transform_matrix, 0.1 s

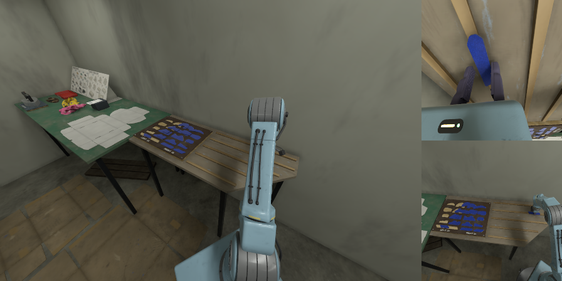R 416 -399 26, -8 -4 -100, -51 86 1, 31. Head -26 38. Camera 17 147 621, 71 -35 -62, -44 -90 0
matrix: -0.855 -0.512 -0.083 0.416 -0.510 0.859 -0.041 -0.399 0.092 0.007 -0.996 0.026; gripper: 0.031
head: -0.455 0.663

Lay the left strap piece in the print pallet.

matrix: -0.855 -0.512 -0.082 0.416 -0.510 0.859 -0.041 -0.399 0.092 0.007 -0.996 0.023
